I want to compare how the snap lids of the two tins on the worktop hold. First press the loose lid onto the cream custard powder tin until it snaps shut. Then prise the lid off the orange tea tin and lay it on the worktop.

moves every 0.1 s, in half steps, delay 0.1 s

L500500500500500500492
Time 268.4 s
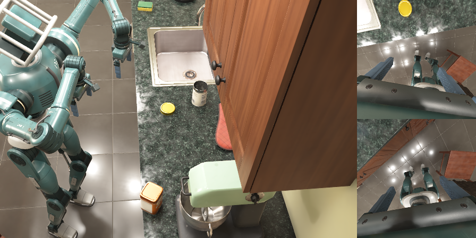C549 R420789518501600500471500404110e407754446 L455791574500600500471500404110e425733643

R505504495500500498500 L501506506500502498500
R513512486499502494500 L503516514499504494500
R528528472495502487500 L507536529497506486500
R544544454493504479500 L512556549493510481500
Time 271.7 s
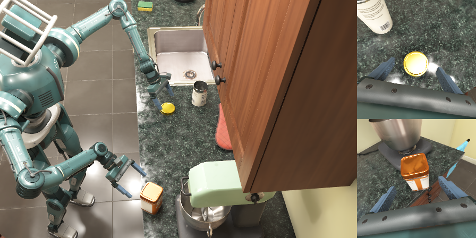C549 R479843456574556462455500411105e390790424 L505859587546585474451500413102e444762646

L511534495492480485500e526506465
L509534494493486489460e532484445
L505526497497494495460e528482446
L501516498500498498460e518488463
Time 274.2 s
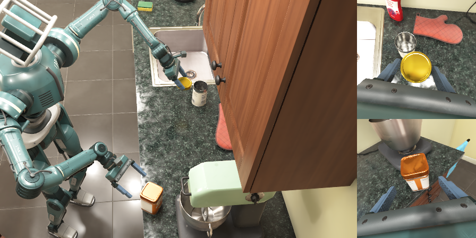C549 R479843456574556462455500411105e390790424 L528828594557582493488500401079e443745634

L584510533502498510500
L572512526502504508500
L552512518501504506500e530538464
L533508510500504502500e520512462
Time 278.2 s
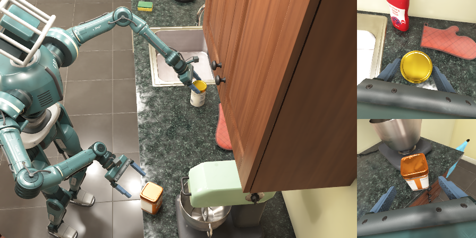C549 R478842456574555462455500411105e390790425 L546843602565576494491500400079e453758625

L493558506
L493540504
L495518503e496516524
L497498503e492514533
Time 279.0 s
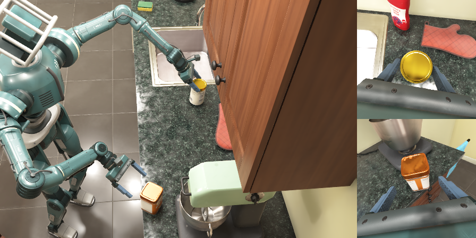C549 R479843457574556462455500411105e390790424 L545840603561579495491501400079e451758630

hold
hold
hold
R507508494 L500506498
R518518489 L500516500
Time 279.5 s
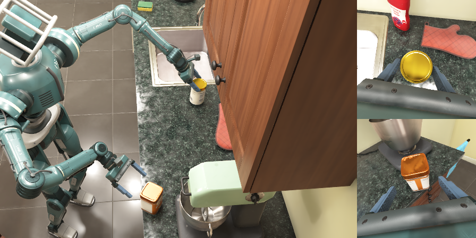C549 R479843456574556462455500411105e390790424 L545840603561579495491501400079e451758630

R535534481 L500516500
R547544474 L500506500
R551546471
R547542474500500500460 L500500500500500500524
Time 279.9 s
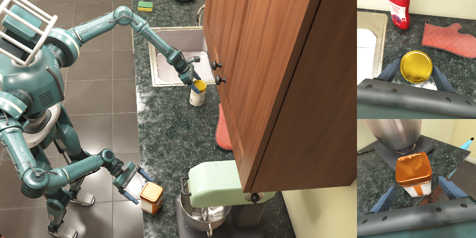C549 R488850452574556462455500411105e392793427 L545842603561579495491501400079e452759629

R536530481500500500460
R522518488500500500460
R509506496500500500460
R503502497500500500460
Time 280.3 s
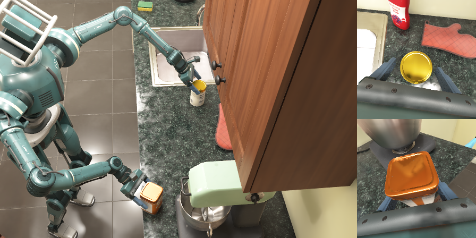C549 R494856448574556462455500411077e396796430 L545842603561579495491501400102e452759629

R500500500500500500460
R500500500500500500490
R500500500500500500490
R500500498500500500490
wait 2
R500500500
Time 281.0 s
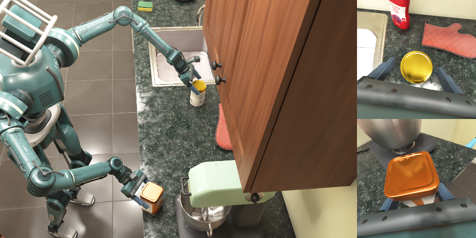C549 R494856448574556462455500411074e396796430 L545842603561579495491501400103e452759629

R500498502 L498498500
R501488504 L496488501
R501476512 L492472500
R497464540500496500500 L479448497499500504500
R493462574500492500500 L465432492500500510500
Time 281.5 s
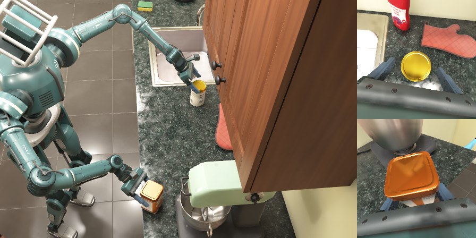C549 R494853450574556462455500411074e396795430 L544839603561579495491501400103e451757630

R493468597500490498500e530490523 L451434475500500516500
R493478607500490498500e539496534 L439448459501500520500
R493486613500488500500e541500539 L429464445501500522500e484468500
R493488613500488500500e542504543 L426476440501500522496e489480499
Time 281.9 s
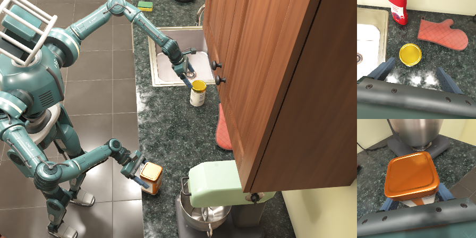C549 R493847470576556468461500408074e402793434 L533826597551586495491500400103e445749633

R492488611502488500500e542504547 L425484438501498522500e494484493
R491488613502488500500 L425484436502498524500e498492492
R491488613500488500500 L427482436502500524500e501490487
R493488613500488500500 L425484436501500522500e503494487
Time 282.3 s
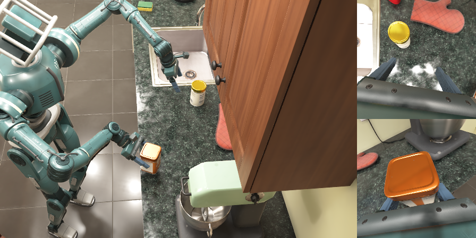C549 R491845494579556475469500405074e411794444 L517822584537593497491500400099e444745632

R493488613500488498500 L425482436501500522500e504494484
R490488612500488500500e538490571 L425482438501500522500e505492478
R491486613500486500500e539478577 L425482436501500522500e509494477
R492486609500488500500e534478578 L425484438501500522500e511500477
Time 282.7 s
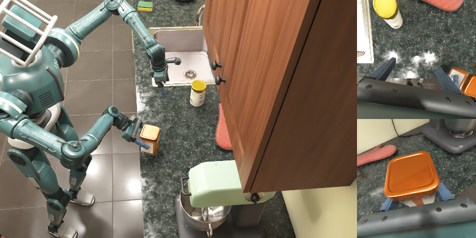C549 R490843518581556482478500402074e419794458 L501818570521598499491500400099e444743629

R490488612500488500500e529474585 L427488440501500522500e511498470
R492488611502488500500e525478586 L434494440501500520500e511498469
R493488605501488498500 L452502454e511506479
R492490593500490500500 L471508472499500506500e512516491
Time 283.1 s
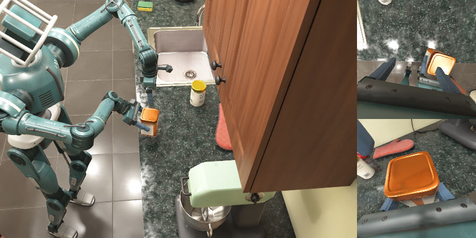C549 R488841542582556489486500401074e426789476 L486816558507600500491500400099e447743623

R495490571500492500500 L486508487e508512498
R496494544500494500500
R498498519
hold
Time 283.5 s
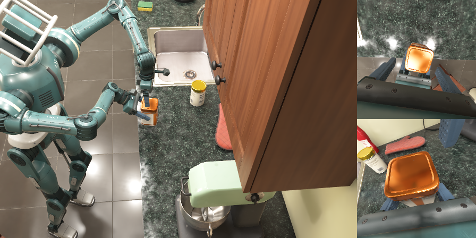C549 R487839555582556493491500400074e427789487 L484817556505600500491500400099e448745621

hold
L500510500
L500522498
L499538496500498500500e514522497
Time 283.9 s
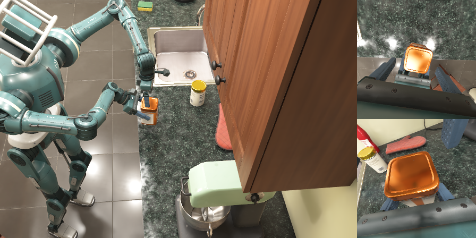C549 R487839555583556493492500400074e427789488 L484818555505600499491500400099e448745621

L501546496e516528496
L501542498e514524497
R498498500 L500528498500500500460e508514498
L500514498500500500460e504508499
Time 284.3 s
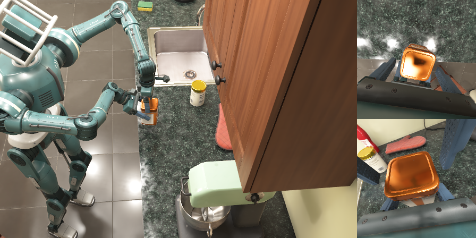C549 R487839555582556493492500400074e427789488 L484827555505600500492500400098e451749621

L500508500500500500460
L500504500500500500460
L500502502500500500490
L500500500500500500490
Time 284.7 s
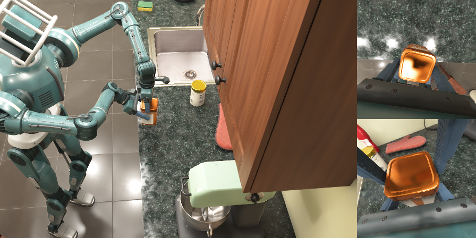C549 R487840555582556493492500400074e427789488 L484828555505600499492500400081e452751620

L500500500502500500490
hold
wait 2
R500498500 L499494502
L499488502
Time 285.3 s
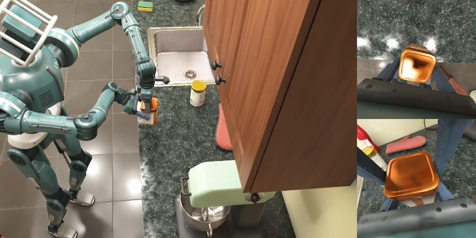C549 R487839555582556493492500400074e427789487 L484828555505600500492500400081e452750620

L500482500500500500500
L500476500
L502470500
L502464500
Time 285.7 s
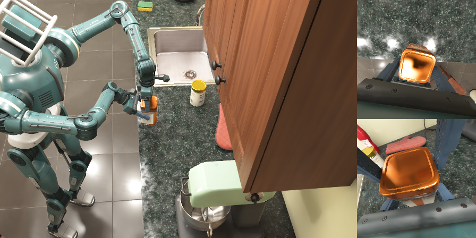C549 R487839555583556493492500400074e427789488 L484825555505600500492500400081e451749621

L504464499
L504472499
L502484500
hold
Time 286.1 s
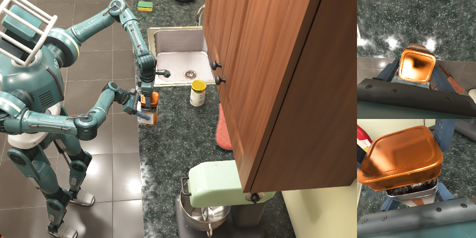C549 R487839555583556493492500400074e427789488 L485818555505600500492500400081e450747621

hold
L500500500
R500498498 L500500502
R498498490 L505500511
R496500476 L509500527
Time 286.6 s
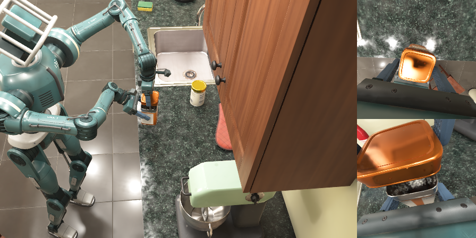C549 R487839555582556493492500400074e427789487 L485817555505600500492500400081e449746621

R493502454500502498500 L516500548
R492504434500504500500 L520502565500502500500
R491504414500508500500 L522508575
R494506399500510500500 L521516575e487524555
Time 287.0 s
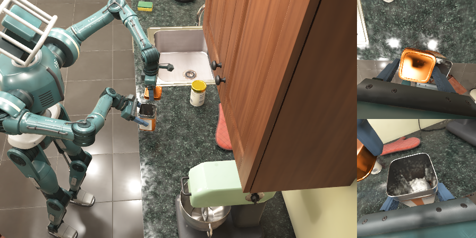C549 R485840544582556492490500401074e427788480 L489817566505600500491500400081e448748628

R496508392500512500500 L515530570
R502510390500514500500 L510542566
R509510393500514500500 L504554557500502500500e485514532
R513510394498514500500 L498562550e489512523
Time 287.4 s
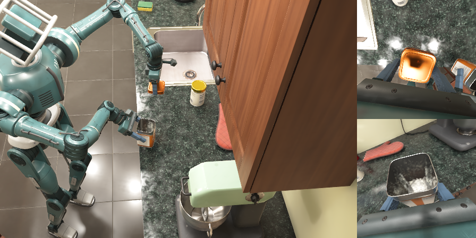C549 R485842521581556484481501402074e422787463 L492824580505600499491500400081e445753638

R515510393498514500500 L493566539502502500500e494514518
R517510393500514500500 L492572535e499510511
R517512393500512500500 L491574531500502500500e500512508
R517512393500512498500 L489572531e501510504
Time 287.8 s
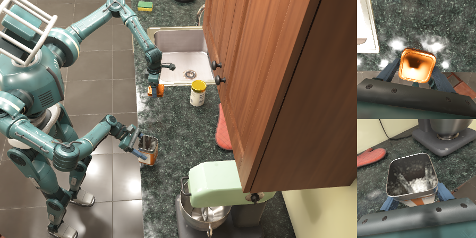C549 R489844498579556476471500404074e416786450 L491839589505600500490501401081e443755642

R517512393500514498500 L489574530e504510499
R515512393500514500500 L492574527
R515512395498514500500 L493576520500502500500e515524492
R515512395498514500500 L494574518e518514481
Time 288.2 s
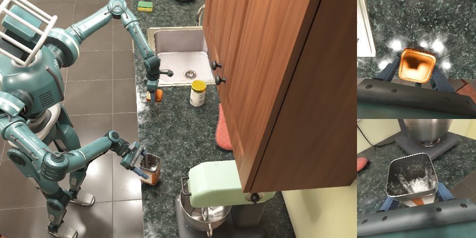C549 R492847476577556469463500407074e408786440 L489855594505600500489500401081e444758642

R515516402500512500500 L497564511e519512477
R514522408500510500500 L501548504
R510528430 L500534500
R506530457 L500522500
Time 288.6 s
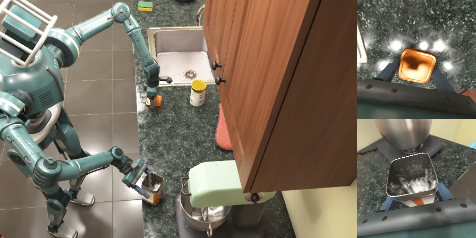C549 R495851455574556463455500411074e403787434 L488868596505600499489500401081e448762639

R502526481 L500510500
R501518494500502500500
R500508500 L500504500502502500500
R500504502500500500500
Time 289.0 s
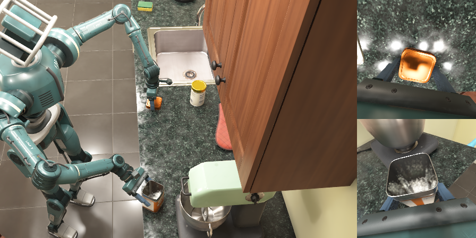C549 R496856451574556462454500411074e402790433 L488869596505600499488499401081e449763638

hold
L499504502
R500504500500500500531 L499504502502500500522
hold
hold
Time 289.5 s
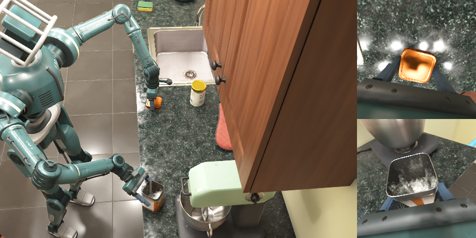C549 R496856451574556462454500411077e402790433 L488869596505600499488500401082e449763638

hold
hold
hold
R499500502 L502498500
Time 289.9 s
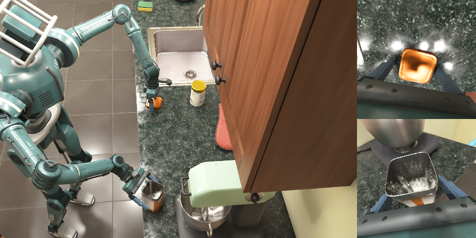C549 R496856451574556462454500411105e402790433 L488870596505600500488501401103e449763638

R493494506 L500488500
R483484508 L500474500
R468470514 L498452500
R456458521 L498432499
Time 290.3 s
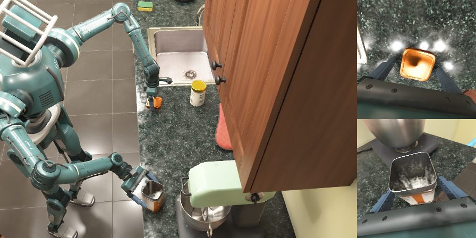C549 R493854452574556462454500411105e401789432 L488866596505600500488501401103e448762638

R449450527 L498420499
R450452525 L498424500498498500500
R463464517 L500444500
R478478512 L498466500
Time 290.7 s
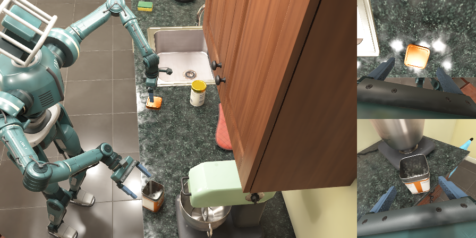C549 R483844458574556462455500411105e396784428 L488850596506600499488500401103e443755643

R489492505 L500484500
hold
R500500500
hold
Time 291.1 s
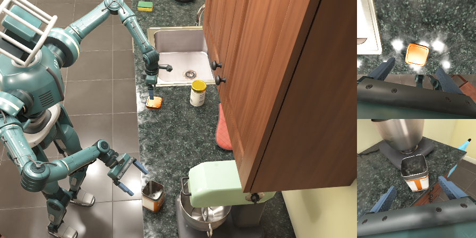C549 R481843459574556462454500411105e395783427 L488847596505600499488500401103e441754644

hold
hold
hold
hold
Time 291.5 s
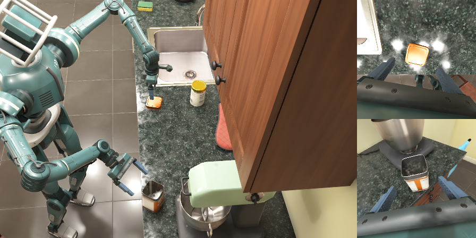C549 R481843459574556462454500411105e395783427 L488847596505600499488500401103e441754644

hold
hold
hold
hold
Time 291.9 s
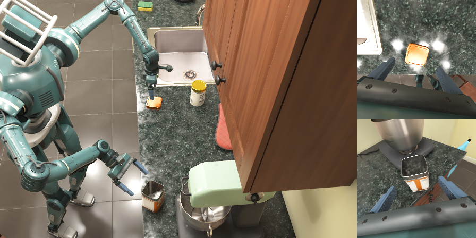C549 R481843459574556462454500411105e395783427 L488847596505600499488500401103e441754644

done
